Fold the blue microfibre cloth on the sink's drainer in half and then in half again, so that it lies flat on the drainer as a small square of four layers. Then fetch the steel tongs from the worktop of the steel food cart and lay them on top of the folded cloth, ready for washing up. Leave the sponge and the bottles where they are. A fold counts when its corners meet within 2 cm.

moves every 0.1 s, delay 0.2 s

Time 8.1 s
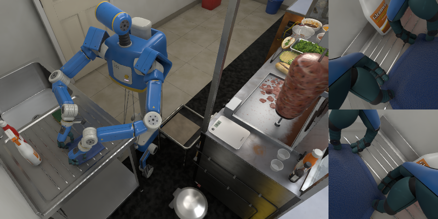C550 R357778419500600500447500415023t515527624i521566626m504565625e329737514 L379778394500600500591500541022t515472625i521436626m504435625e480736429

Rt500504500i500494500m500495500 Lt500495500i500507499m500505500
Rt500504500i500494500m500495500 Lt500495500i500508499m500505500
Rt500504500i500493500m500495500 Lt500495500i500507500m500505500
R499503501t500504500i500493499m500495500 L501502500t500495500i500506500m500505500
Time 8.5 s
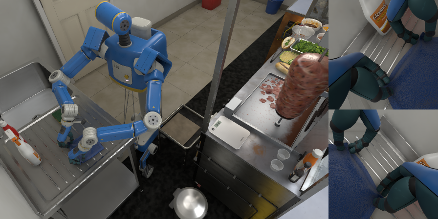C550 R357778419500600500448500415013t515531624i521560626m504559626e329737514 L379778394500600500591500541009t515467625i521443626m504441625e480737429

Rt500505500i499492499m500494500 Lt500494500i500508499m500505500
Rt500505500i499492499m500494500 L501503500t500492499m500506499
Rt500506500m500494500 Lt500497499i499503499m500507499
R499503501t501508498i499493498m500496498 Lt500488497i499507498m500504498
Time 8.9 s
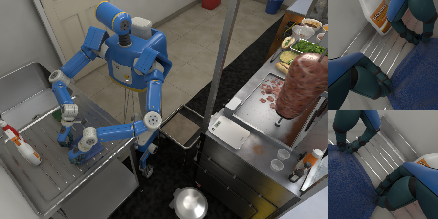C550 R357778419500600500448500415004t515534625i521554626m504553626e329737514 L379778394500600500591500541003t515465626i522448626m504445626e480736429

Rt502523491i498484493m501491495 Lt502475490i498516493m500508495
R499503501t504535483i497475488m501487492 Lt504463482i497524488m501511493
Rt505539481i498473486m501486492 L501502500t504459479i494525487m501513493
L501502500i492523488
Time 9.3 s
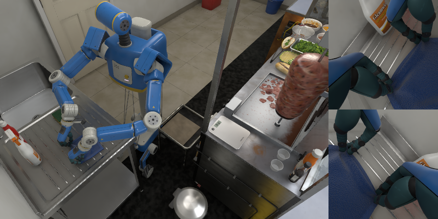C550 R357778419500600500448500415000t514536625i519552626m505550626e330737514 L379778394500600500591500541000t517463625i526450625m504447625e480736429

Rm500486492 Li495525487
hold
R499502500 Li495526486
L502501499
R501498502500500501500 L504497500499500501500
R504493504499500502500 L507493502498500502500
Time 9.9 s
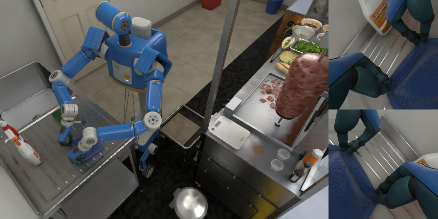C550 R357778419500600500447500415000t516537625i522552626m504549626e330737514 L379778394500600500591500541000t515461625i522449626m504448625e480737429

R507487508497500503500 L510488504497500503500m501513493
R511483511496500505500 L514484508496500504500
R516481516495501507500 L518482513494500506500
R520482520493501508500 L522484517492500507500
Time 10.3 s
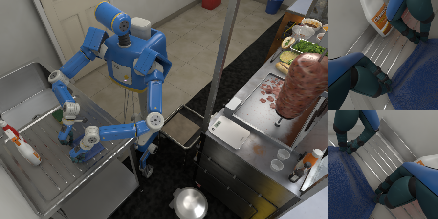C550 R359774421496600497448495415000t516537625i522552626m505549626e329736515 L382774395496600497591505541000t515461625i522449626m503448625e486736429

R523486522492502509500 L523487519492501508500
R524491523493502509500 L525491520492502509500
R525496523493502509500e506503495 L525495520492502509500
R525500522493502509500e508504494 L526500519492502509500
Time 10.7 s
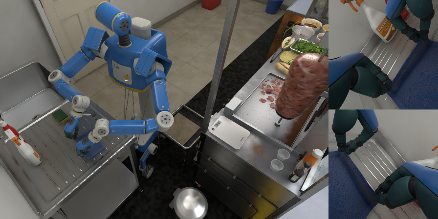C550 R366769427486598488447483417000t516537625i522552626m504549626e329737515 L389770401487598488591517539000t515461625i522449626m503448625e496738431

R524505521493502509500e510507494 L524504518493502509500
R522508519494502508500e512510494 L522508516493502508500
R516512515495501507500e510510496 L517510513494501506500
R512513512496501506500e508509497 L512510510495501505500
